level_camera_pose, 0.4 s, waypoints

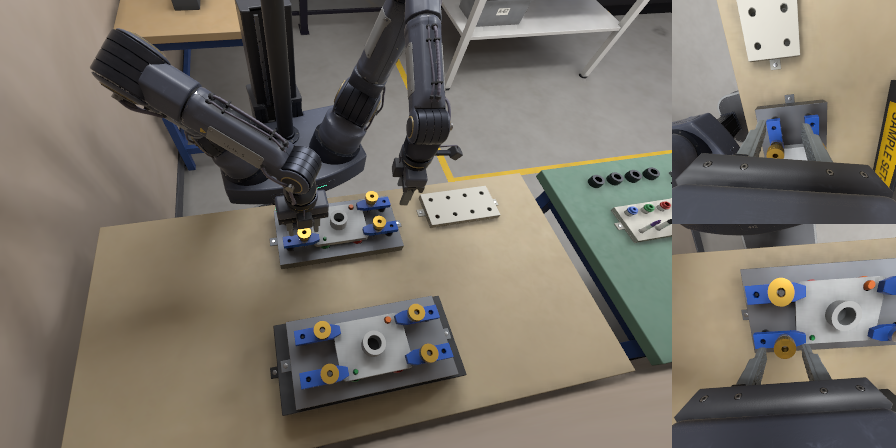R -40 706 390, 0 100 0, 98 0 22, 50. L 214 686 497, 1 100 0, 0 0 -100, 50. Base. Camera 833, 5 87 50, 100 -6 0
R490677348500600500598500522050 L553672374501600500500500400050 B500500500

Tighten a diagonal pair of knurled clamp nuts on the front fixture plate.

L539673376500600500542500409050
